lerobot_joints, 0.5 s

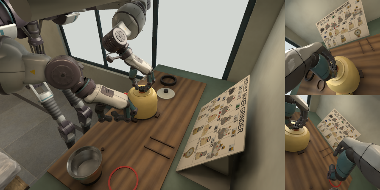R joints 124 54 -119 104 79 -38 26, 745 -215 197, 0 0 -100, 86 51 0, 22, tips 24 29 133, 25 88 135, 9 54 93. L joints 111 31 -105 111 52 -88 107, 696 45 171, 0 2 -100, -92 -39 -1, 24, tips 21 -33 153, 33 -77 155, 9 -76 154. Torso joints 518. Base. Camera 1026 -508 629, -40 67 -62, 87 50 -2
{"right_j1.pos": 123.6, "right_j2.pos": 53.8, "right_j3.pos": -118.9, "right_j4.pos": 104.4, "right_j5.pos": 79.1, "right_j6.pos": -37.6, "right_j7.pos": 26.4, "right_grip.pos": 18, "right_thumb_x.pos": 23.8, "right_thumb_y.pos": 28.8, "right_thumb_z.pos": 133.2, "right_index_x.pos": 25.0, "right_index_y.pos": 87.8, "right_index_z.pos": 134.8, "right_middle_x.pos": 8.6, "right_middle_y.pos": 54.3, "right_middle_z.pos": 93.1, "left_j1.pos": 111.0, "left_j2.pos": 31.3, "left_j3.pos": -104.9, "left_j4.pos": 111.1, "left_j5.pos": 51.9, "left_j6.pos": -87.6, "left_j7.pos": 107.1, "left_grip.pos": 20, "left_thumb_x.pos": 21.3, "left_thumb_y.pos": -32.7, "left_thumb_z.pos": 152.8, "left_index_x.pos": 33.3, "left_index_y.pos": -77.0, "left_index_z.pos": 154.6, "left_middle_x.pos": 8.8, "left_middle_y.pos": -76.4, "left_middle_z.pos": 154.2, "t1.pos": 517.8, "forward.pos": 0.0, "left.pos": 0.0, "turn_left.pos": 0.0}

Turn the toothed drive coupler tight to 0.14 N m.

{"right_j1.pos": 123.7, "right_j2.pos": 53.9, "right_j3.pos": -118.9, "right_j4.pos": 104.4, "right_j5.pos": 79.2, "right_j6.pos": -37.7, "right_j7.pos": 26.3, "right_grip.pos": 18, "right_thumb_x.pos": 23.6, "right_thumb_y.pos": 29.1, "right_thumb_z.pos": 133.3, "right_index_x.pos": 24.8, "right_index_y.pos": 87.9, "right_index_z.pos": 134.8, "right_middle_x.pos": 8.6, "right_middle_y.pos": 54.3, "right_middle_z.pos": 93.2, "left_j1.pos": 114.5, "left_j2.pos": 41.7, "left_j3.pos": -109.5, "left_j4.pos": 111.2, "left_j5.pos": 60.2, "left_j6.pos": -47.6, "left_j7.pos": 51.7, "left_grip.pos": 7, "left_thumb_x.pos": 22.0, "left_thumb_y.pos": -40.8, "left_thumb_z.pos": 151.1, "left_index_x.pos": 32.4, "left_index_y.pos": -71.9, "left_index_z.pos": 153.3, "left_middle_x.pos": 8.7, "left_middle_y.pos": -71.6, "left_middle_z.pos": 152.3, "t1.pos": 517.5, "forward.pos": -0.1, "left.pos": 0.0, "turn_left.pos": 0.0}
